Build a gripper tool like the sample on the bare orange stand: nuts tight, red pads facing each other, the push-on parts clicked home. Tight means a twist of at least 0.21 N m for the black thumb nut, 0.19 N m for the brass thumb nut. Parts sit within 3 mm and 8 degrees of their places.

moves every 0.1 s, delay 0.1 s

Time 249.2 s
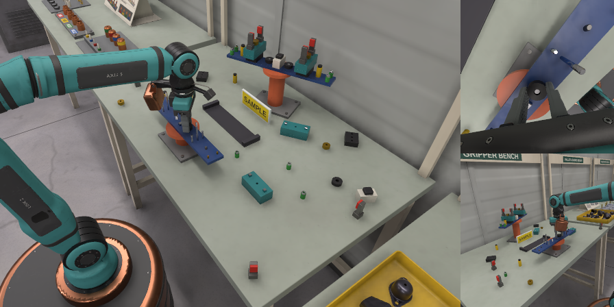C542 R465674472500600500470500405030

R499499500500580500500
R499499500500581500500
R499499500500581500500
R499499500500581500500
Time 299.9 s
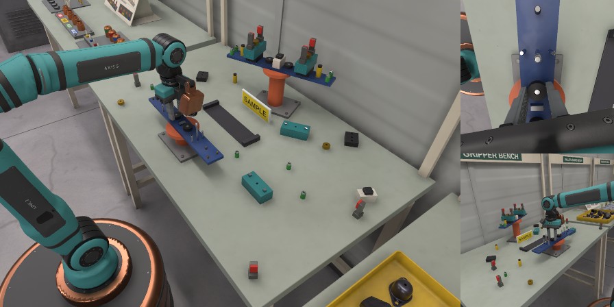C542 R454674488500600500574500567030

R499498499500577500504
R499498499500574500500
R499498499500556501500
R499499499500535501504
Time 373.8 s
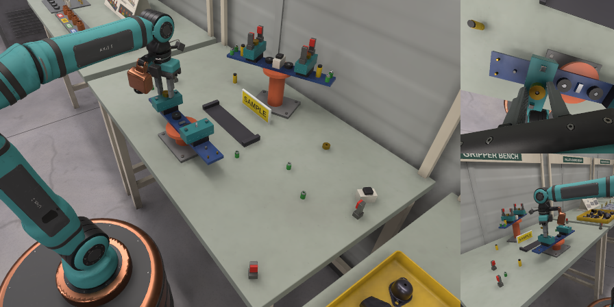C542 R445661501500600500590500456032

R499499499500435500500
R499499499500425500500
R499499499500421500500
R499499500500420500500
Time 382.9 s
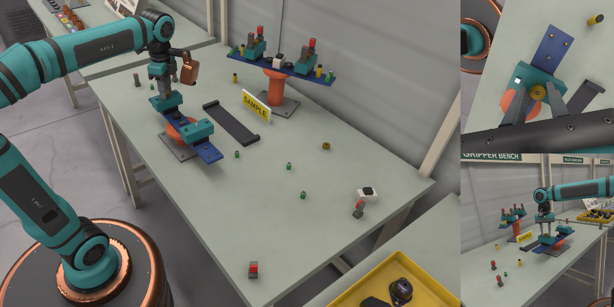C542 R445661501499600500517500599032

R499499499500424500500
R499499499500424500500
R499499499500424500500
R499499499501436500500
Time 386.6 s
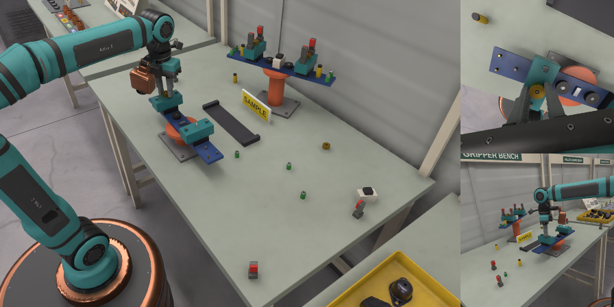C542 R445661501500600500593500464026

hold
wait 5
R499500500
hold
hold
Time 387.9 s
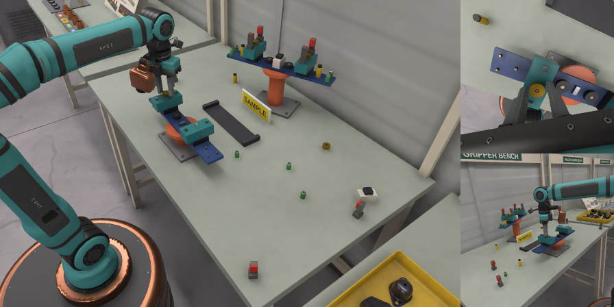C542 R446658501500600500594500465032

R546486489500475500500
R561489487500467500500
R570494485500462500500
R574496484500459499500
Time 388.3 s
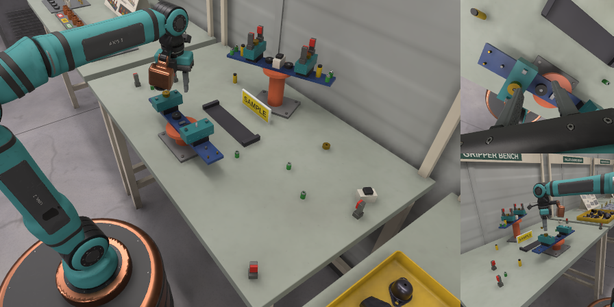C542 R459655498499600500599501488048

R576498483500458499500
R576500482500458499500
R577501482500458499500
R577503482500459499500
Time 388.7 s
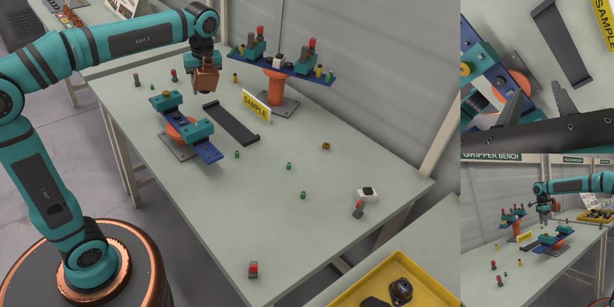C542 R481654494499600501595501530048

R577504482500459499500
R577506483499459499500
R577507483500458499500
R576508483500458499500
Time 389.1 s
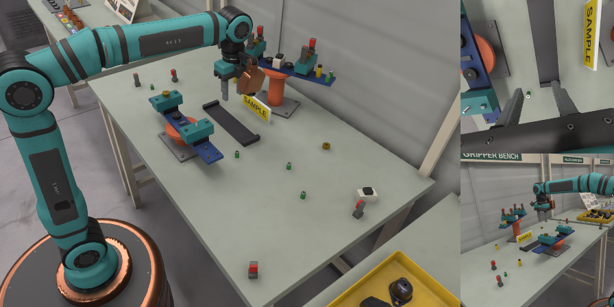C542 R507656488499600500571501571048

R576509483500458499500
R576511483500459499500
R576513483500459499500
R575515484500459499500
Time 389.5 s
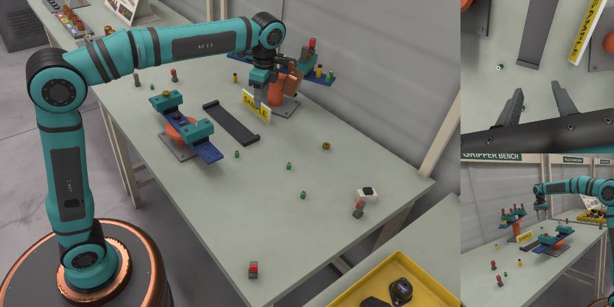C542 R526658484499600500540500592048

R575517483500459499500
R574519484500460499500
R573523484500461499500
R571526485500461499500
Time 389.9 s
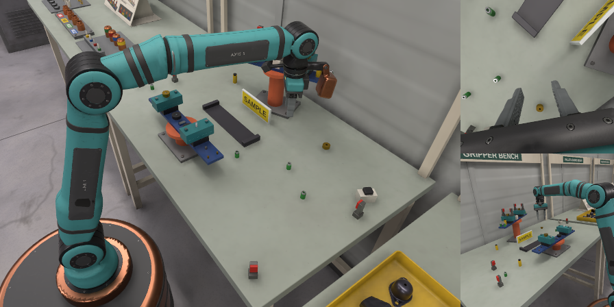C542 R549664480499600500499500600048

R568532485500462499500
R565537486500464499500
R557545487500469499500
R547549490500475500500
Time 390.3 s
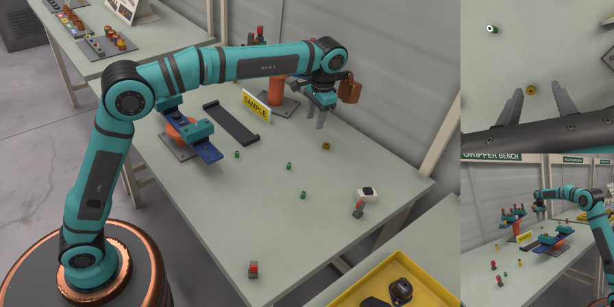C542 R572675475500600500457500590048

R531546493500483500500
R518537496500489500500
R507523498
R502511499
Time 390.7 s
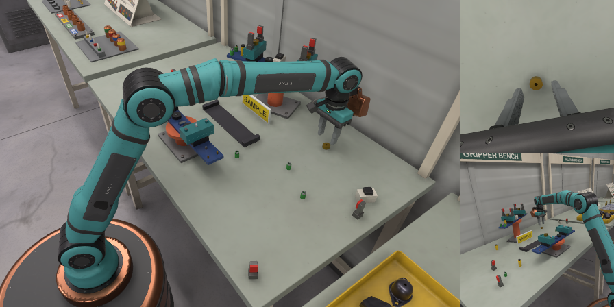C542 R580688473499600500444500583048

hold
hold
hold
hold
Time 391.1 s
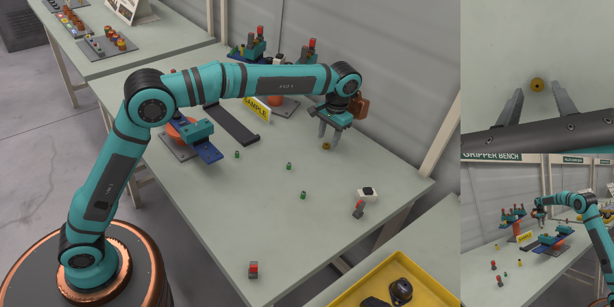C542 R580689473499600500443500582048

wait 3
R498498501
hold
hold
R499504500
R500510500
R500516500
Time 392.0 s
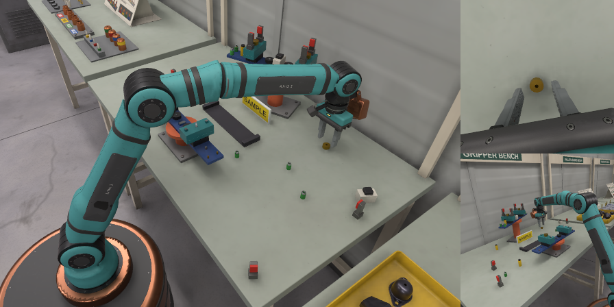C542 R580689473499600500443500582048

R500517500
R499514500
hold
R499504500
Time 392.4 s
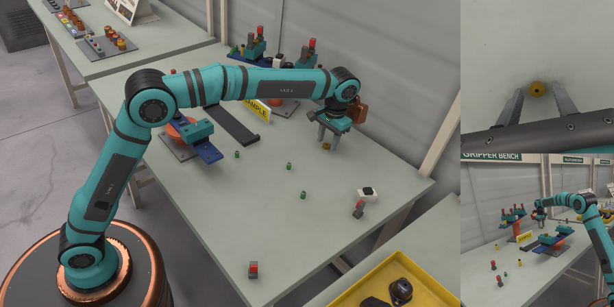C542 R580695473499600500443500582048

hold
hold
R499499500500500499460
R499499500500500499460
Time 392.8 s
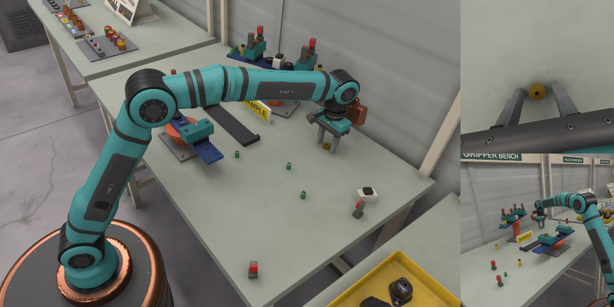C542 R580696473499600500443500582048

R499498500500500499460
R498498500500500500476
hold
hold
R499498500
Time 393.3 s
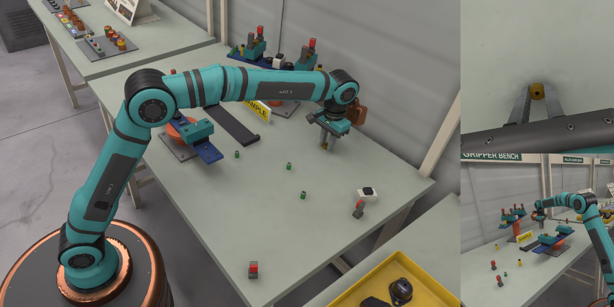C542 R580696473500600500443500582023

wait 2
R499491500
R498481500
R493464500500496500500
R486450499500491500500
R474441497500482500500
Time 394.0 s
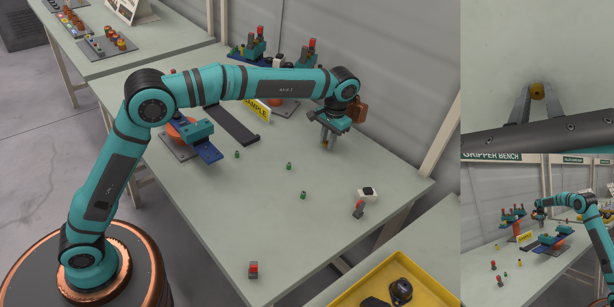C542 R580692473500600500443500582023

R463438496500474500500
R452442494500466500500
R444448494500459500500
R437455493500454500500
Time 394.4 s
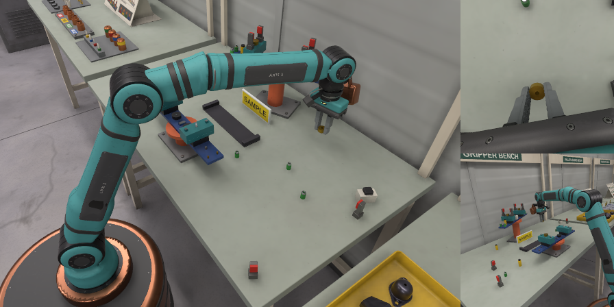C542 R571675472500600500426500567023

R433461492500451501500
R429467491500449501500
R428471491500447501500
R426475491500446501500
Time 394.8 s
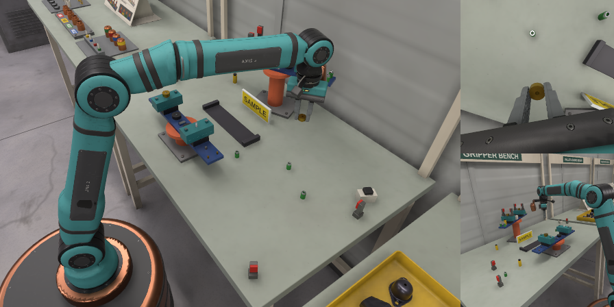C542 R552663470500600500403500525023

R425478491500445501500
R424482491500445501500
R423485490500444501500
R423487490500444501500
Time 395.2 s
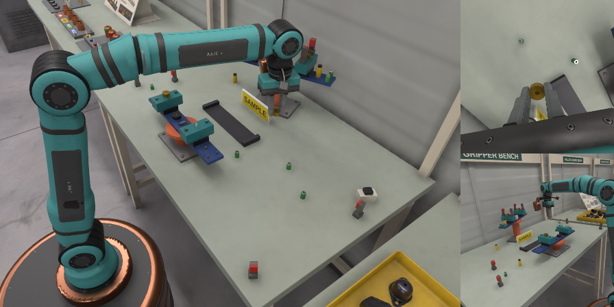C542 R528655467500600500407500462023

R423489490500444501500
R422492490500443501500
R422494490500443501500
R422497490500443500500
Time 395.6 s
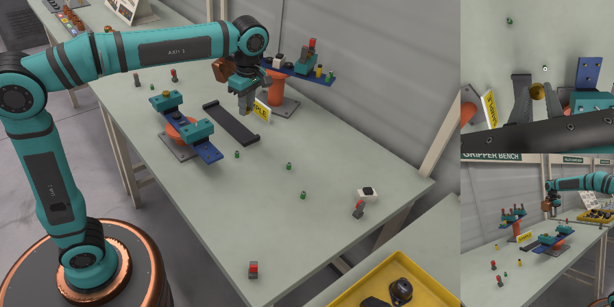C542 R508653464500600500437500422023

R423499490500444500500
R428503491500448501500
R437506492500454501500
R454510494500466501500
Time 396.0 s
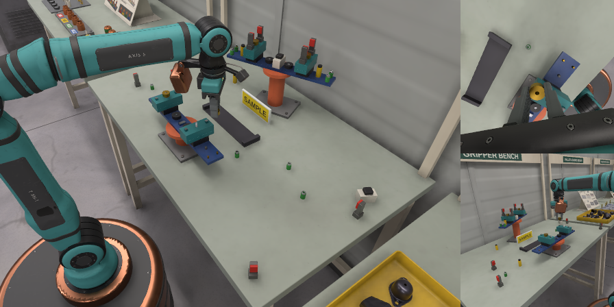C542 R486652461501600500491500400023

R471511496500478501500
R485509498
hold
hold
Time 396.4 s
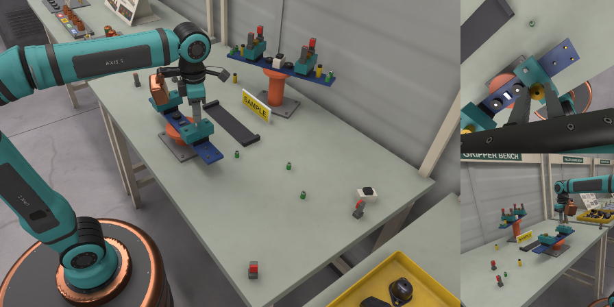C542 R474656460500600500521500402023

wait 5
R499499499
hold
hold
R499501499
R499503499
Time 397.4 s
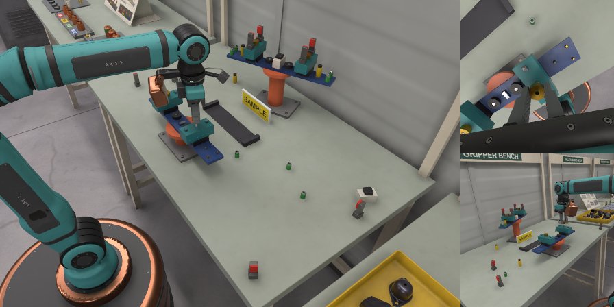C542 R474656459500600500522500402023

R499506499
R499508499
R499509500
R499509500
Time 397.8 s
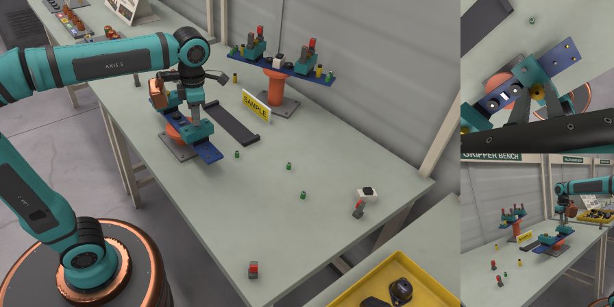C542 R474658459500600500522500402023

R499507500
R499505500
R499503499
hold
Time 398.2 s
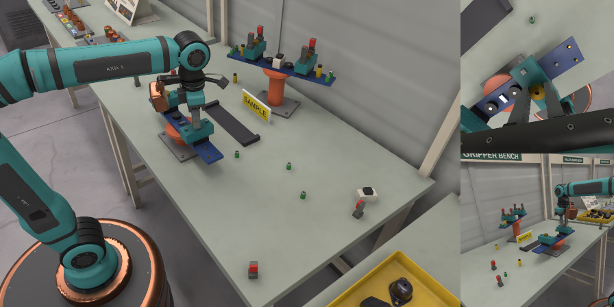C542 R474661459500600500522500402023

hold
R499501499500523500500
R499501499500546500500
R499501499500567500500
R499501499500577500500
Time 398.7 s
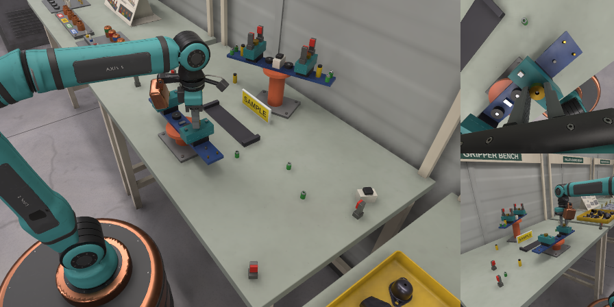C542 R474661459500600500489500401023

R499501499500580500500
R499501499500582500500
R499501499500582500500
R499501499500582500500
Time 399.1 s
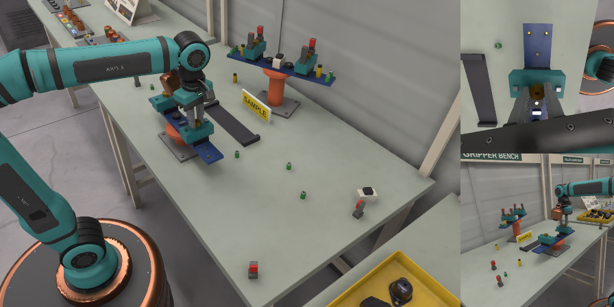C542 R474661460500600500419500441023

R499501499500582500500
R499500499499582500500
R499500499499582500500
R499500499499582500500
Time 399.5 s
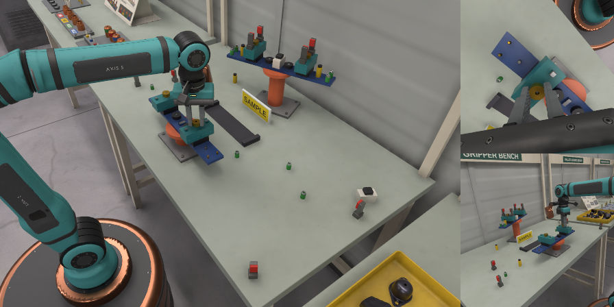C542 R474661460500600500402500520023

R499500499500582500500
R498500499500581500500
R498500499500581500500
R498500499500581500500
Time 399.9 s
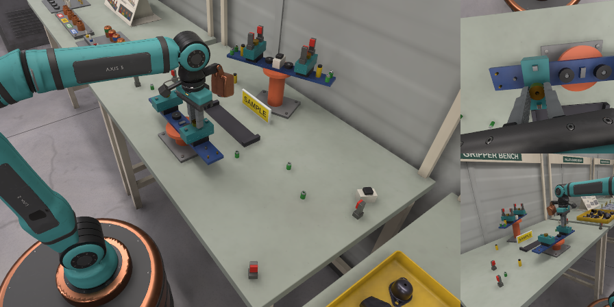C542 R474661460500600500450500587023

R498500499500581500500
R498500499500581500500
R498500499500581500500
R498500499500581501500
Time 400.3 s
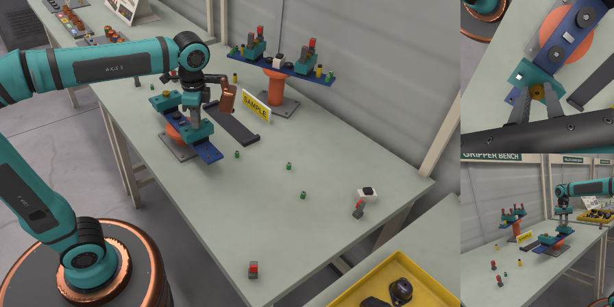C542 R474661459500600500520500598023

R498500499500582501500
R498500499500582501500
R498500499500582500500
R498500499500581500500
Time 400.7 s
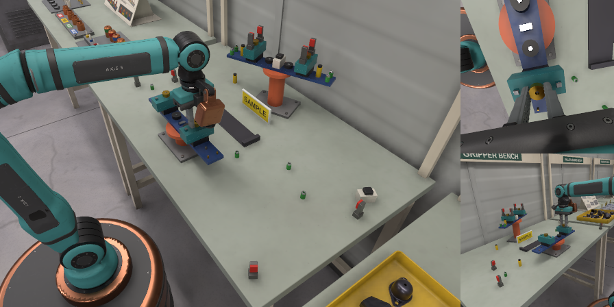C542 R474661459500600500591500541023

R499500500500581500500
R499500500500581500500
R499500500500581500500
R499500499500577500500
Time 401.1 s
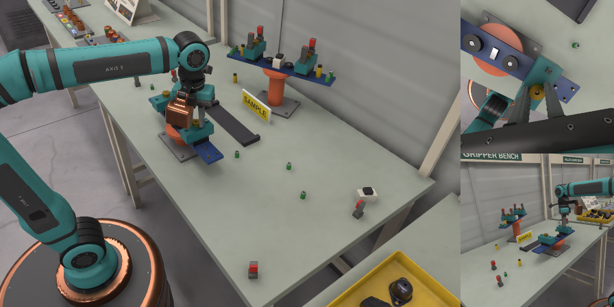C542 R474661459500600500591500459023

R499500499500558500500
R499500499500535500500
hold
hold
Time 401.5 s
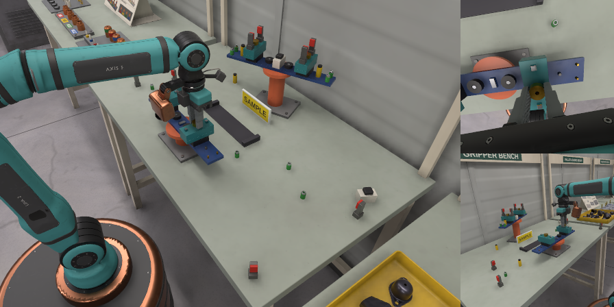C542 R474661459500600500562500421023

hold
hold
R499500499500500500510
R499500499500500500509
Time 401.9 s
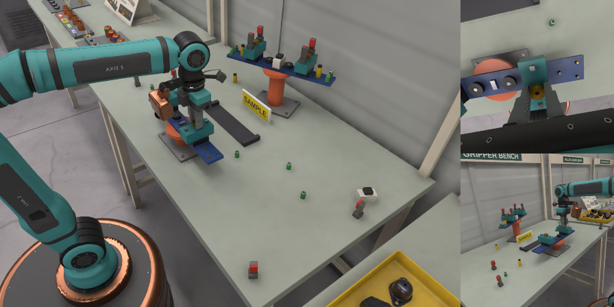C542 R474661459500600500560500420024

hold
R499499500
R499499500500496500500
R499499500500477500500
R499499500500454500500
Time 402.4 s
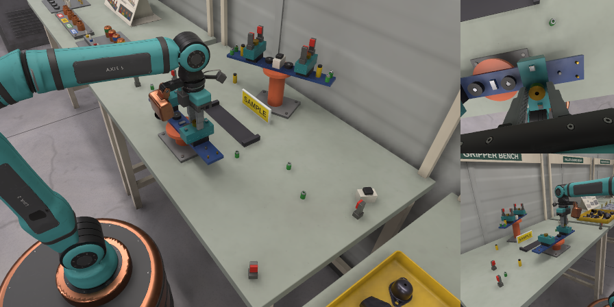C542 R474661459500600500563500422032

R499499500500435500500
R499499500500425500500
R499499500500421500500
R499499499500419500500
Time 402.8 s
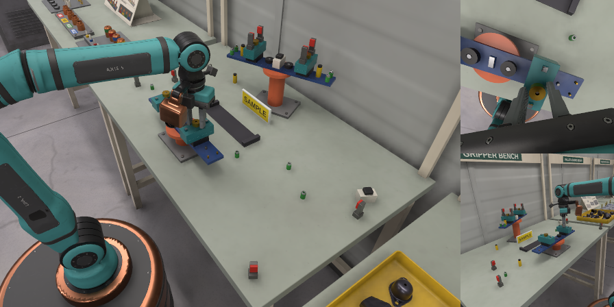C542 R474661459500600500596500471032

R499499499500419500500
R499499499500419500500
R499499500500419500500
R499499500501419500500
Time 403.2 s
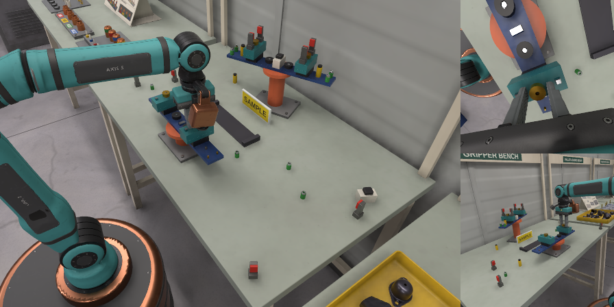C542 R474661459500600500586500551032

R499499500501419500500
R499499499501419500500
R499499499500419500500
R499499499500419499500
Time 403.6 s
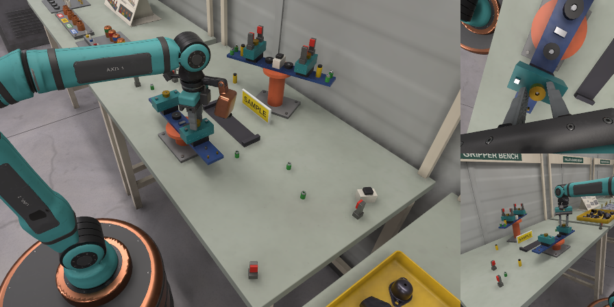C542 R474661459499600500520500598032

R499499500500420500500
R499499500501420500500
R499499500501420500500
R499499499501419500500
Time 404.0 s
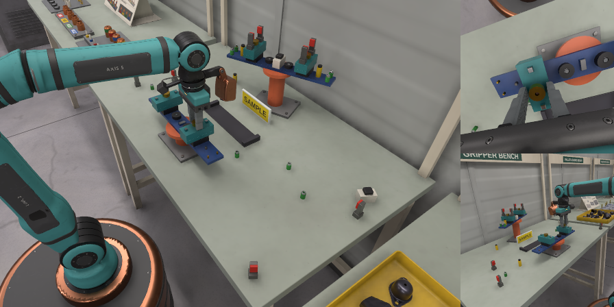C542 R474661460500600500441500581032

R499499499500419500500
R499499499500419500500
R499499500500419500500
R499499500500419500500
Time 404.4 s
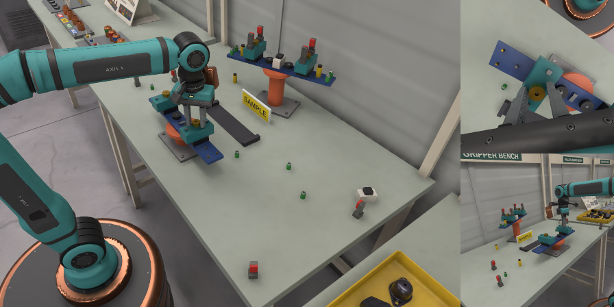C542 R473661459500600500401500510032

R499498500500419500500
R500499499500419500500
R500499499500419501500
R500499499500419501500
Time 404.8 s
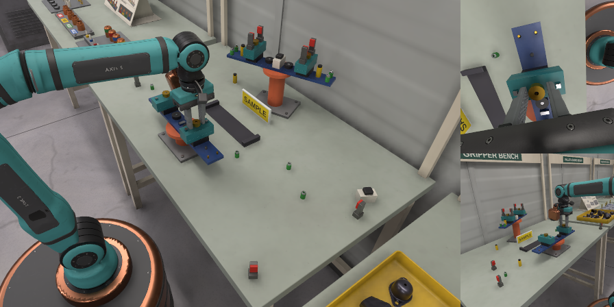C542 R473661459501600500426500433032

R499499500500420500500
R499499500500423500500
R499499500500443500500
R499499500500465500500
